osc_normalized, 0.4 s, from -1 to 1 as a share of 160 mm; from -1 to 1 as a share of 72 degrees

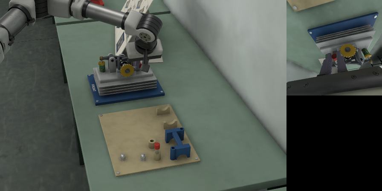R 795 72 974, 18 50 -85, -94 34 0, 14. Base. Camera 82 -1001 1695, 47 69 -55, 83 -56 -1

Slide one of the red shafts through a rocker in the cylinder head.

[0.026, 0.075, 0.002, 0.000, 0.000, 0.000, 0.99, 0.000, 0.000, 0.000]
